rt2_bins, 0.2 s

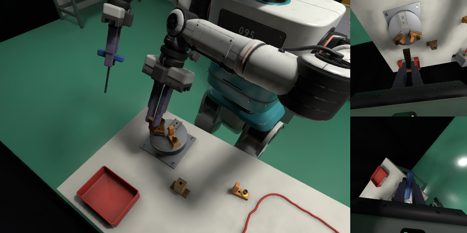R 427 -298 247, 45 8 -89, -65 -66 -38, 17. L 452 -51 191, 46 7 -88, -14 99 0, 15. Base. Camera 668 251 634, -46 -46 -76, -72 69 2

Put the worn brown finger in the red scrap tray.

0 128 128 128 128 128 128 255 165 132 124 128 128 124 255 128 128 128
